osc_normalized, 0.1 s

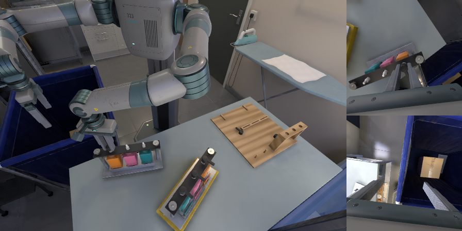R 564 -341 229, 0 0 -100, -70 -71 0, 128. L 608 12 188, 1 0 -100, 23 -97 0, 22. Base. Camera 865 381 789, -64 -20 -74, -30 95 1

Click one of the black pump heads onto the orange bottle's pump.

[0.003, -0.001, -0.002, 0.000, 0.000, 0.000, -1.00, 0.000, 0.000, 0.018, 0.000, 0.000, 0.000, 0.81, 0.000, 0.000, 0.000]
